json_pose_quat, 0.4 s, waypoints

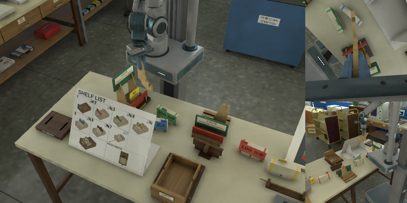R 364 158 1119, 0 2 -100, 94 -35 0, 9. Base. Camera 1182 871 1930, -57 -45 -69, -61 79 -2
{"arm": {"position": [0.364, 0.158, 1.119], "rotation": [0.006, -0.823, -0.569, -0.005], "gripper": 0.009}, "base": [0.000, 0.000, 0.000]}

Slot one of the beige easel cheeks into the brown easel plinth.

{"arm": {"position": [0.458, 0.040, 1.158], "rotation": [0.003, -0.892, -0.451, -0.005], "gripper": 0.000}}
